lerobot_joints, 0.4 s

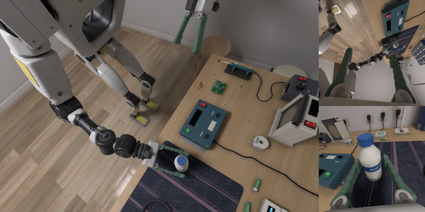R joints 28 20 3 93 -25 -13 -160, 682 -342 60, 91 28 -31, 30 -96 0, 70. L joints 106 34 -64 116 -75 6 -130, 487 34 302, -3 -61 -79, 85 -43 30, 124. Torso joints 435. Camera 724 -413 739, -36 32 -87, 83 54 -14
{"right_j1.pos": 27.8, "right_j2.pos": 19.5, "right_j3.pos": 3.2, "right_j4.pos": 93.1, "right_j5.pos": -25.1, "right_j6.pos": -12.9, "right_j7.pos": -160.0, "right_grip.pos": 56, "left_j1.pos": 106.2, "left_j2.pos": 33.7, "left_j3.pos": -63.8, "left_j4.pos": 116.4, "left_j5.pos": -74.7, "left_j6.pos": 6.5, "left_j7.pos": -129.8, "left_grip.pos": 100, "t1.pos": 434.7}

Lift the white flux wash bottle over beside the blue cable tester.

{"right_j1.pos": 27.8, "right_j2.pos": 19.5, "right_j3.pos": 3.2, "right_j4.pos": 93.2, "right_j5.pos": -25.0, "right_j6.pos": -13.0, "right_j7.pos": -160.0, "right_grip.pos": 38, "left_j1.pos": 106.2, "left_j2.pos": 33.7, "left_j3.pos": -63.7, "left_j4.pos": 116.4, "left_j5.pos": -74.7, "left_j6.pos": 6.5, "left_j7.pos": -129.8, "left_grip.pos": 100, "t1.pos": 434.7}
